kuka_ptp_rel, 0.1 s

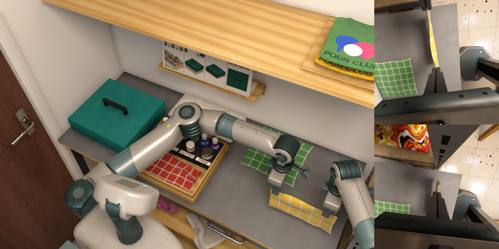R joints 104 61 -94 105 -81 96 -53, 567 -391 172, 0 0 -100, -99 -12 0, 2. L joints 100 -11 -88 73 99 -93 2, 544 -209 172, 0 0 -100, -99 -13 0, 2. Torso joints 622. Base. Camera -155 -443 1404, 48 43 -77, 61 -79 -7

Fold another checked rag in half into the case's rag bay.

R: GRIP(0.0)
L: GRIP(0.3)
